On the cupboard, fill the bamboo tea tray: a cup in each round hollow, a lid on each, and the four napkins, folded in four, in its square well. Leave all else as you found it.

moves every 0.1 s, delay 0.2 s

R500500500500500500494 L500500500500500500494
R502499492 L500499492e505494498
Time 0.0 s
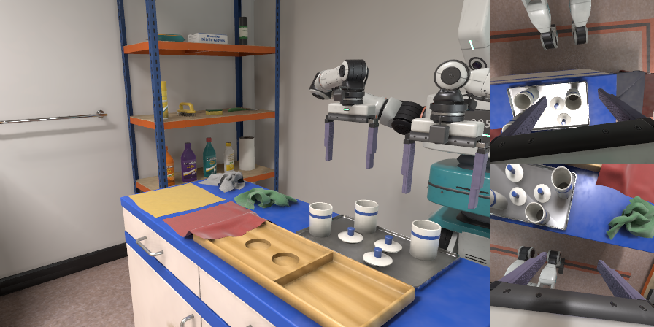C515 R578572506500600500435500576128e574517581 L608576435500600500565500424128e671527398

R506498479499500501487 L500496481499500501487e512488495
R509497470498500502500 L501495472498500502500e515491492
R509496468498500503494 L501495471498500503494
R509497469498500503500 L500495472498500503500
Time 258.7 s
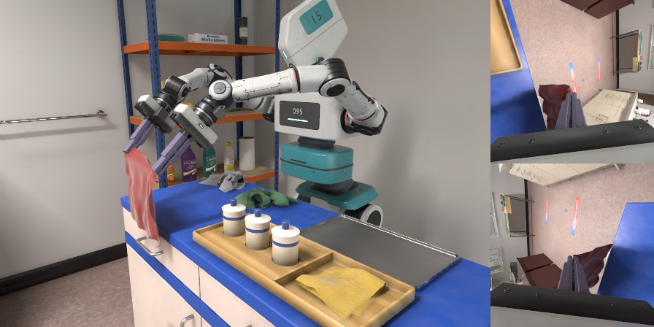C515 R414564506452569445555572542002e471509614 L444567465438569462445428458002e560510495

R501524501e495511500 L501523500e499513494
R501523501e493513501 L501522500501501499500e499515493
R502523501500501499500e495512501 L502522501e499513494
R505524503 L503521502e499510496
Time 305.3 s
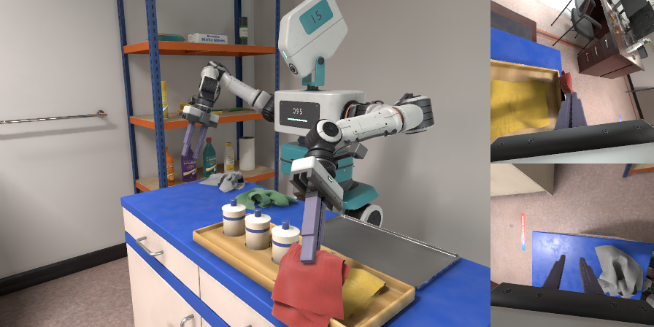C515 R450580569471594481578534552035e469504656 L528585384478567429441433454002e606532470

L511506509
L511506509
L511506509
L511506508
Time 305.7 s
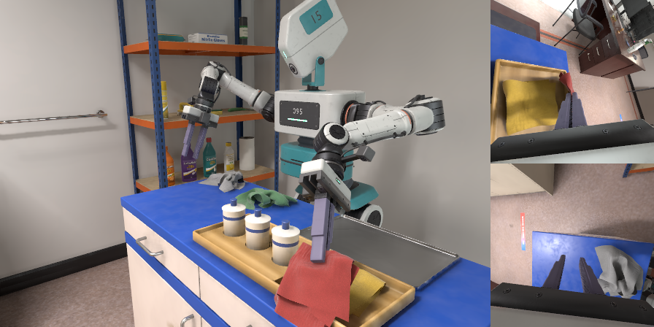C515 R450580569471594481578534552035e469504656 L533587388478567429441433454002e613533470

L511506508
L511506509
L511506509
L511506508
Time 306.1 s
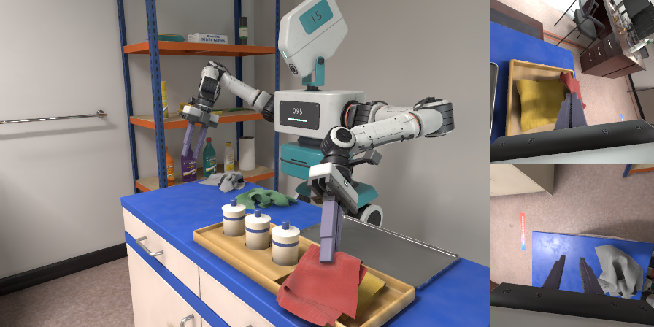C515 R450580569471594481578534552035e469504656 L538590392478567429441433454002e619535470

L510506508e512500503
L510506508
L509506507
L509507507
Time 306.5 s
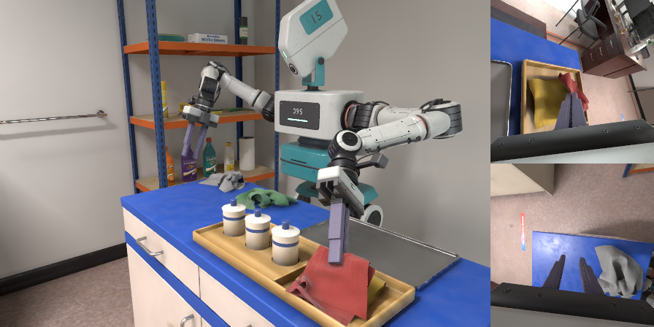C515 R450580569471594481578534552035e469504656 L542592396478567429441433454002e625536471

L509507507
L509506506
L508506507
L509506507
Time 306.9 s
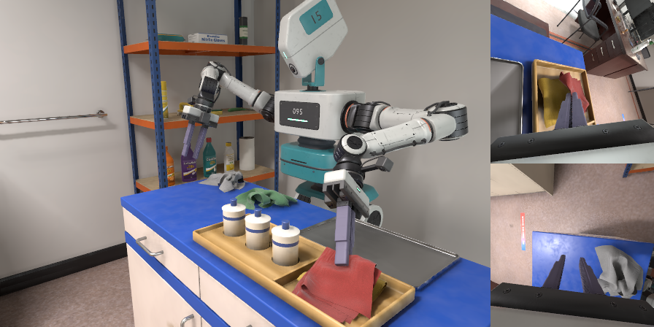C515 R450579569471594481578534552035e469504656 L546595399478567429441433454002e630537473

L508506506
L508507506
L508507506
L507506505
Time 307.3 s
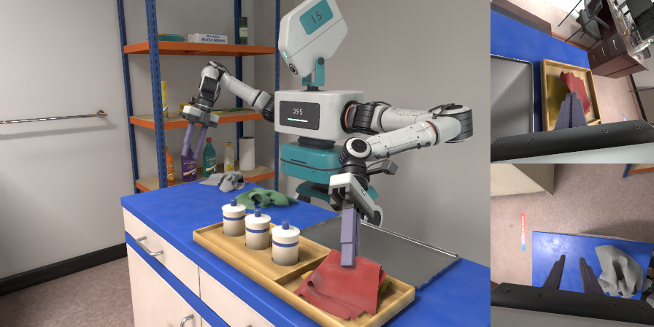C515 R450579569471594481578534552035e469504656 L550598401478567429441433454002e634539474

L504503503
hold
hold
hold
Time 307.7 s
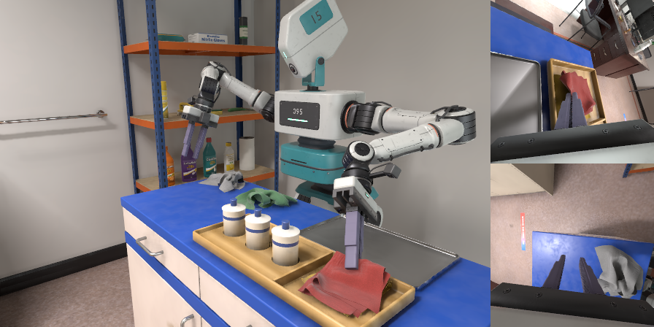C515 R450580569471594481578534552035e469504656 L552600403478567429441433454002e637540475

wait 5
L500500500500500500510
L499500499500500500506
L497499498500500500513
L497498498
L499497500500500500515
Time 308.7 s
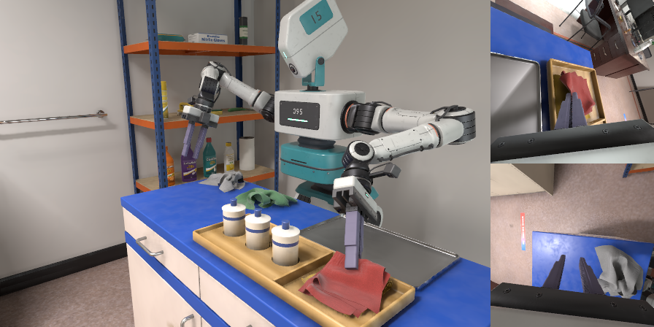C515 R450580569471594481578534552035e469504656 L552600403478567429441433454002e637540475

L501494503
L502492506
L501489509
L501488510
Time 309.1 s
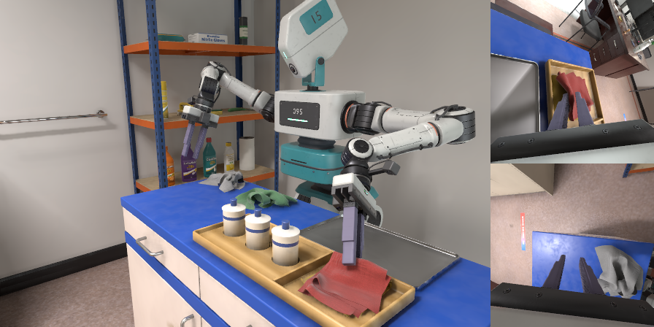C515 R450580569471594481578534552035e469504656 L552598403479567429441433454017e636540475

L500488508
L500488506500500500503
L499488505
L498489504
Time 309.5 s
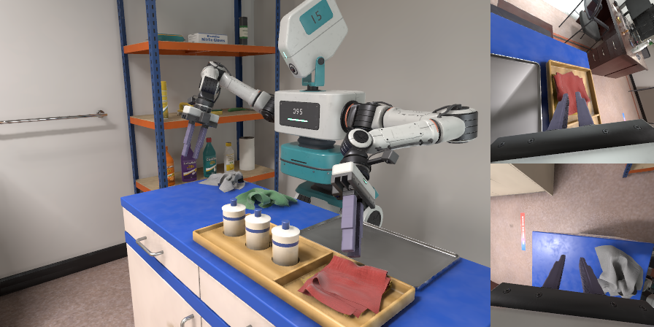C515 R450580569471594481578534552035e469504656 L552593407478567429441433454017e638540476

L499493502
L500497501
hold
hold
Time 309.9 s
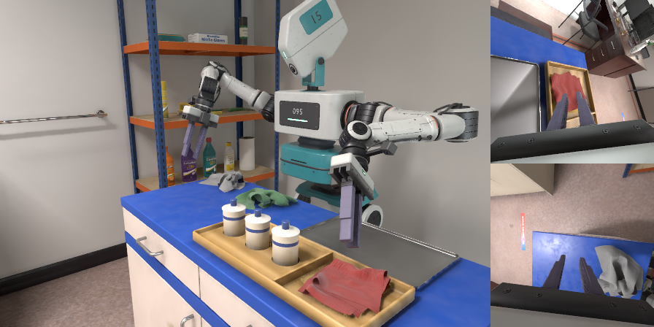C515 R450580569471594481578534552035e469504656 L552589409478567429441433454020e639539476

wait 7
L502502487503504501500
L505504475506508503500
L507505472508510504500
L506504475508510504500
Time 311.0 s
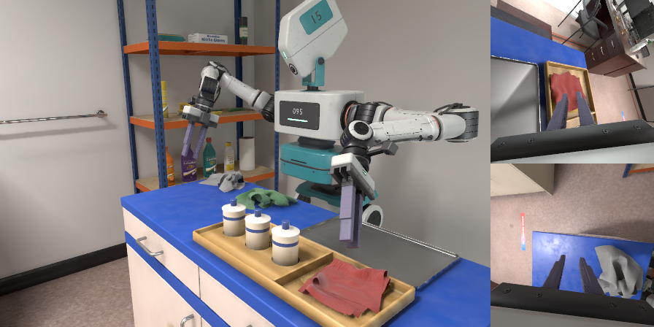C515 R450580569471594481578534552035e469504656 L552589407476568431440434455020e639540476

L505505478507510504500
L503506481507510504500
L501506486507510503500e490493496
L499506490507509503500e489494495
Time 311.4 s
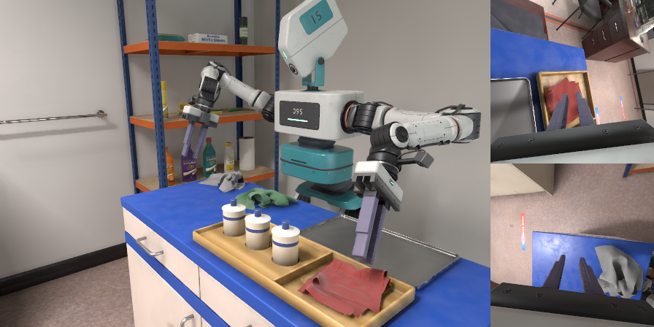C515 R450580569471594481578535552035e469504656 L554591395463574444438436456020e641540477

L498506494506507503500
L497510497504506502500
L497510498503505501500
L497510498503504501500
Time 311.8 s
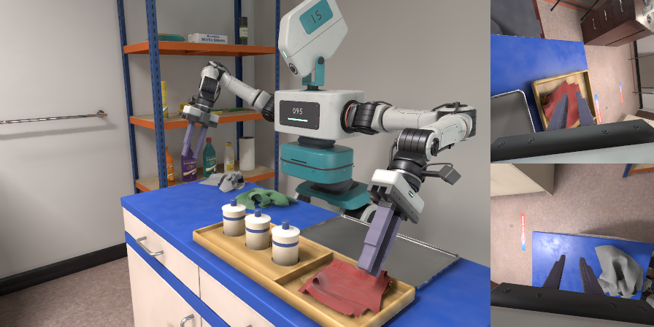C515 R450580569471594481578534552035e469504656 L554594391453578458435437457020e636539475

L497511499503504501500
L498511499503504501500
L499507500502503501500
hold
